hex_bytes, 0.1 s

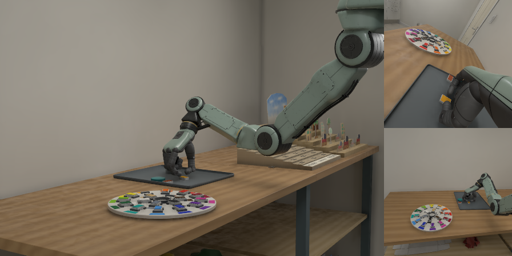R -34 348 1876, 9 99 -9, -70 0 -71, 10, tips 22 35 129, 24 76 131, 8 52 90, -13 48 80. Base. Camera 364, 0 10 100, 100 0 0

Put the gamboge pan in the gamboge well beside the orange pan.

7F880182D8018007F5E8D8017F37FB8007E87F9800800800800800800800800800
